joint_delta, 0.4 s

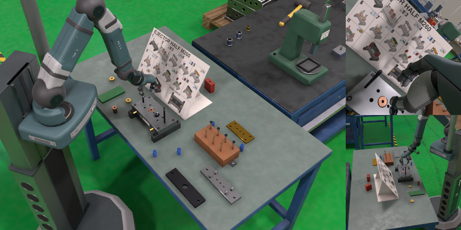R joints -60 35 134 -27 3, 267 395 179, -2 3 -100, 53 85 1, 34, tips 16 22 124, 24 71 126, 7 71 125. Torso joints 806. Base. Camera 809 -815 1411, -23 65 -72, 95 32 -1

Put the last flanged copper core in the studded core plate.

R400439555512488504t500498500i500502500m500502500 B500500500
